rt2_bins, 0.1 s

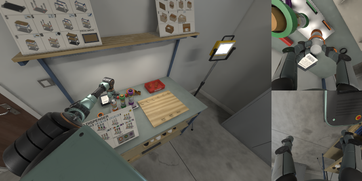R 74 -277 641, 14 -4 -99, 5 100 -4, 126, tips 0 -75 146, 12 74 147, -12 74 147. L 461 558 1019, 0 1 -100, -97 -26 0, 25, tips 0 21 145, 12 -20 147, -12 -21 147. Base. Head 35 43. Camera 119 49 1699, 60 42 -69, 57 -82 0

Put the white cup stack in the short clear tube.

0 128 128 128 128 128 128 0 128 128 128 128 128 128 128 128 128 128 128 129 128 128 126 201 128 130 128 128 126 128 128 126 128 128 128 128 128 128
